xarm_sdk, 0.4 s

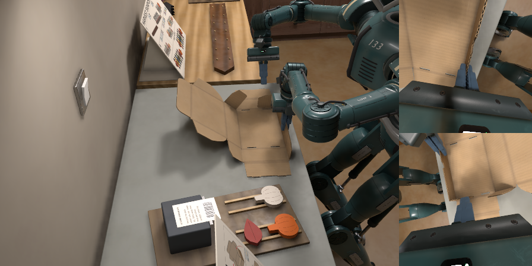R 410 -141 113, -1 50 -87, 100 0 -1, 0. L 358 45 47, 6 0 -100, -100 0 -6, 3. Base. Camera 605 1173 927, 3 -78 -62, -100 0 -5
right.set_servo_cartesian([410.4, -140.5, 113.3, -179.1, -29.9, 89.5])
right.set_gripper_position(0)
left.set_servo_cartesian([358.0, 45.0, 46.6, -176.3, -0.3, -89.8])
left.set_gripper_position(20)
base.move(0.0, 0.0, 0.0)

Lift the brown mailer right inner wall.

right.set_servo_cartesian([402.5, -234.4, 119.6, -178.8, -32.9, 89.3])
right.set_gripper_position(1)
left.set_servo_cartesian([360.2, 45.7, 59.9, -176.5, -0.4, -90.1])
left.set_gripper_position(4)
base.move(-0.1, -0.1, 0.0)
